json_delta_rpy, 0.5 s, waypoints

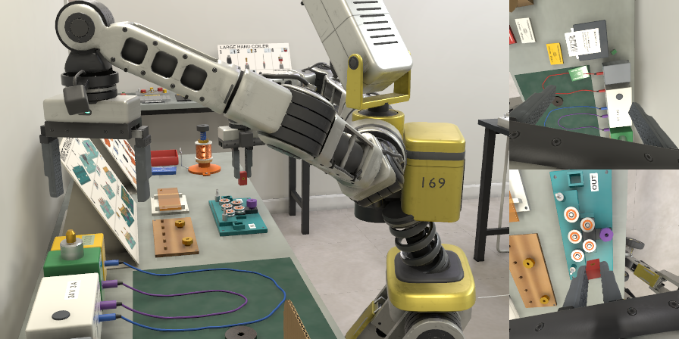R 371 -250 953, 0 0 -100, -87 -49 0, 19. L 398 540 1160, 0 0 -100, 100 0 0, 110. Base. Camera 51 1285 1413, 18 -94 -28, -98 -18 -1

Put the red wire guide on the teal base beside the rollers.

{"right": {"position": {"x": 64.8, "y": -112.0, "z": -19.5}, "rotation": {"roll": -0.6, "pitch": -0.3, "yaw": -8.4}, "grip": 0.00}, "left": {"position": {"x": 0.0, "y": 0.0, "z": 0.1}}, "base": {"forward": 0.1, "left": 0.0, "turn_left": 0.0}}
